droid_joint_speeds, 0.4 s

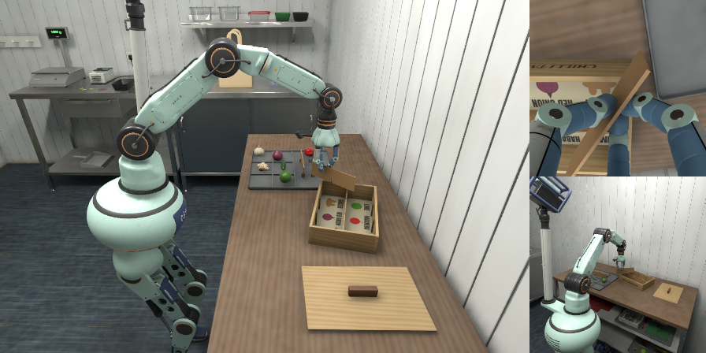R joints -5 38 73 -3 63 -38, 595 39 125, 0 -5 -100, 71 70 -3, 0, tips 0 -9 146, 7 4 145, -5 4 146. Torso joints 302. Base. Camera 405 -1005 673, -1 87 -49, 100 1 -1

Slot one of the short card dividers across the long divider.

[0.37, -0.01, 0.04, 0.02, -0.10, -1.08, 0.98, 0.000, 0.000, 0.000, 0.003, -0.001, 0.002, 0.000, -0.003, 0.000, 0.000, 0.000, 0.000, 0.000]
